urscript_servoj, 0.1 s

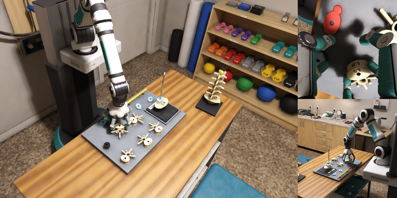R joints 28 33 112 2 44 9, 462 -202 62, -13 10 -99, 77 -62 -16, 84, tips 0 -48 147, 46 -15 146, 31 41 147, -30 41 147, -46 -15 147. Torso joints 675. Base. Camera 943 -790 921, -35 65 -68, 84 54 8
servoj([0.4832, 0.5679, 1.9573, 0.0427, 0.7749, 0.1571])
rq_move(119)
set_thumb([0.000, -0.048, 0.147])
set_index([0.046, -0.015, 0.146])
set_middle([0.031, 0.041, 0.147])
set_ring([-0.030, 0.041, 0.147])
set_little([-0.046, -0.015, 0.147])
set_torso([0.675])
set_base([0.000, 0.000, 0.0000])

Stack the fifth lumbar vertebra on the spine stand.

servoj([0.4581, 0.4931, 1.9721, 0.0328, 0.8285, 0.1653])
rq_move(144)
set_thumb([0.000, -0.049, 0.147])
set_middle([0.023, 0.038, 0.146])
set_ring([-0.022, 0.038, 0.146])
set_little([-0.046, -0.015, 0.146])
